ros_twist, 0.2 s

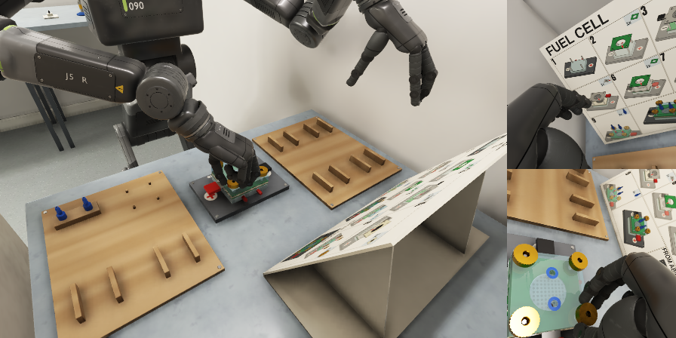R 517 -33 59, 0 0 -100, 55 83 0, 21, tips 15 27 125, 24 62 125, 6 64 125, -10 40 66, -22 39 59. L 619 225 235, 0 0 -100, -94 -33 0, 96, tips 15 12 123, 21 -106 124, 4 -106 125, -13 -107 122, -28 -105 102. Base. Camera 889 -249 446, -63 45 -64, 56 83 3

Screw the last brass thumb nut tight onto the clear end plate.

right_twist: {linear: {x: 0.001, y: 0.002, z: 0.001}, angular: {x: -0.01, y: 0.01, z: -1.22}}
right_gripper: {position: 0.004}
right_thumb: {thumb_x: 0.004, thumb_y: 0.055, thumb_z: -0.013}
right_index: {index_x: -0.004, index_y: -0.015, index_z: -0.006}
right_middle: {middle_x: 0.000, middle_y: -0.027, middle_z: -0.005}
right_ring: {ring_x: 0.000, ring_y: 0.000, ring_z: -0.011}
right_little: {little_x: 0.004, little_y: 0.000, little_z: -0.010}
left_twist: {linear: {x: 0.000, y: 0.000, z: 0.000}, angular: {x: 0.00, y: 0.00, z: 0.00}}
left_gripper: {position: 0.096}
left_thumb: {thumb_x: 0.000, thumb_y: 0.000, thumb_z: 0.000}
left_index: {index_x: 0.000, index_y: 0.000, index_z: 0.000}
left_middle: {middle_x: 0.000, middle_y: 0.000, middle_z: 0.000}
left_ring: {ring_x: 0.000, ring_y: 0.000, ring_z: 0.000}
left_little: {little_x: 0.000, little_y: 0.000, little_z: 0.000}
cmd_vel: {linear: {x: 0.000, y: 0.000}, angular: {z: 0.00}}
